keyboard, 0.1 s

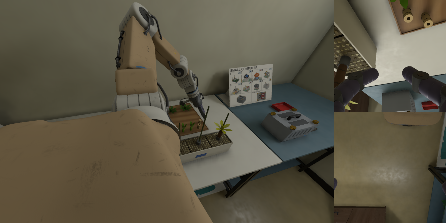R 380 309 -185, 0 100 0, -23 0 97, 126, tips 0 -74 146, 0 74 147. L 203 447 502, 50 87 -2, 3 0 100, 29, tips 0 23 146, 0 -22 147. Base. Head 77 40. Camera 616, 0 65 76, 100 0 0

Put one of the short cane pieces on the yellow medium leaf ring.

L> a4 f14 w16 q6
